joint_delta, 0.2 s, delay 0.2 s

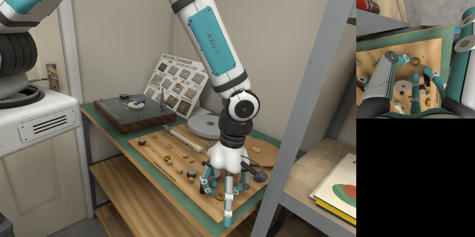R joints 61 41 105 0 34 -158, 313 -455 38, 0 0 -100, -11 99 0, 38, tips 0 -27 147, 113 -36 129, 16 22 147, -16 22 147, -112 -36 130. Torso joints 755. Base. Camera -137 -542 436, 81 43 -41, 50 -86 8

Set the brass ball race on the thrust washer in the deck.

R500518495500487500499t500500500i499500501m500500500r500501500l499500498 B500500500
